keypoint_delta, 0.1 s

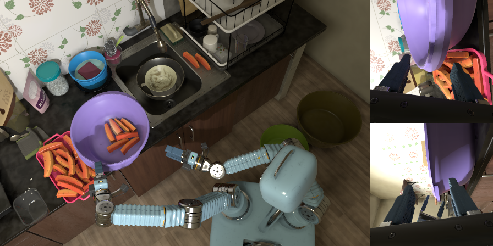R -139 1258 550, -92 -10 37, -7 99 9, 58. L -424 1230 454, -33 38 86, -12 89 -44, 68. Camera 1370, -5 88 48, 100 6 0

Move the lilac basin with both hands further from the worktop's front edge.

R449508484505486494494484492 L477501504495498500511502503
